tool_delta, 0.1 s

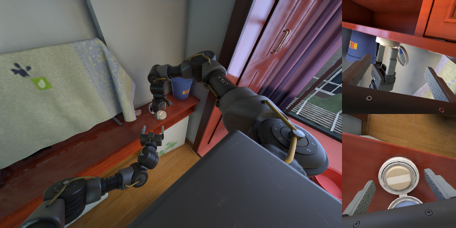R -72 579 550, 0 100 0, -44 0 -90, 92. L -106 571 416, 0 18 98, -100 0 0, 100. Camera 612, 0 73 68, 100 0 0

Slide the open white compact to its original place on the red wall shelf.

R500500514500500499496 L500500500500500500500
